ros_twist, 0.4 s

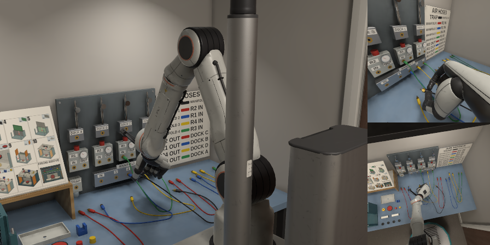R 681 -82 113, 50 19 -84, 35 -94 0, 0, tips 24 52 155, 26 78 157, 9 64 89, -14 61 79, -31 59 72. Base. Camera -507 652 689, 75 -61 -25, -63 -77 -1

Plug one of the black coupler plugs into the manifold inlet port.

twist: {linear: {x: 0.115, y: 0.101, z: -0.002}, angular: {x: 0.02, y: -0.01, z: -0.54}}
gripper: {position: 0.000}
thumb: {thumb_x: 0.000, thumb_y: 0.000, thumb_z: 0.000}
index: {index_x: 0.000, index_y: 0.000, index_z: 0.000}
middle: {middle_x: 0.000, middle_y: 0.000, middle_z: 0.000}
ring: {ring_x: 0.000, ring_y: 0.000, ring_z: 0.000}
little: {little_x: 0.000, little_y: 0.000, little_z: 0.000}
cmd_vel: {linear: {x: 0.000, y: 0.000}, angular: {z: 0.000}}
